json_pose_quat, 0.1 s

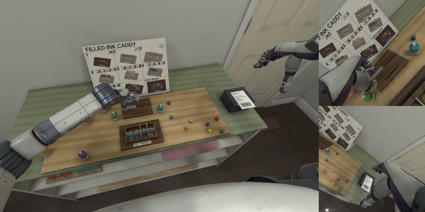R 386 -432 1146, 0 0 -100, 100 0 0, 96, tips 15 -12 123, 21 106 124, 4 106 125, -13 107 122, -28 104 102. L 578 48 884, 1 -1 -100, -96 27 -1, 20, tips 15 -29 125, 24 -64 126, 6 -64 125, -10 -41 66, -22 -39 59. Base. Camera 122 -16 1448, 59 -13 -80, -22 -98 0
{"right": {"position": [0.386, -0.432, 1.146], "rotation": [0.000, -0.707, -0.707, 0.000], "gripper": 0.096, "thumb": [0.015, -0.012, 0.123], "index": [0.021, 0.106, 0.124], "middle": [0.004, 0.106, 0.125], "ring": [-0.013, 0.107, 0.122], "little": [-0.028, 0.104, 0.102]}, "left": {"position": [0.578, 0.048, 0.884], "rotation": [0.001, -0.605, 0.797, -0.007], "gripper": 0.020, "thumb": [0.015, -0.029, 0.125], "index": [0.024, -0.064, 0.126], "middle": [0.006, -0.064, 0.125], "ring": [-0.010, -0.041, 0.066], "little": [-0.022, -0.039, 0.059]}, "base": [0.000, 0.000, 0.000]}

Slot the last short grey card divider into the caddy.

{"left": {"position": [0.593, 0.054, 0.882], "rotation": [0.002, -0.668, 0.744, 0.000], "ring": [-0.010, -0.041, 0.065], "little": [-0.021, -0.040, 0.059]}}
